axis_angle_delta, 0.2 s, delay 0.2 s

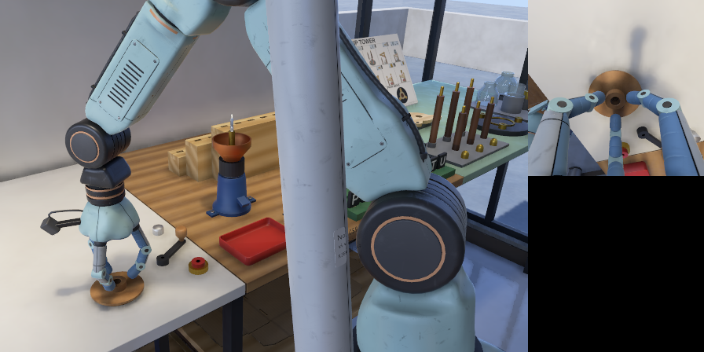R 385 214 38, 0 0 -100, 67 -74 0, 36, tips 0 -26 146, 22 13 146, -23 12 146. Base. Camera -306 468 552, 69 -59 -42, -64 -77 3

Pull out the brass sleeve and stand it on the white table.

position: 2.3 -6.1 6.8; rotation: -0.02 0.02 -1.00 11.6; gripper: 4.1; thumb: 0.0 -0.2 0.1; index: 0.2 0.1 0.1; middle: -0.2 0.2 0.1
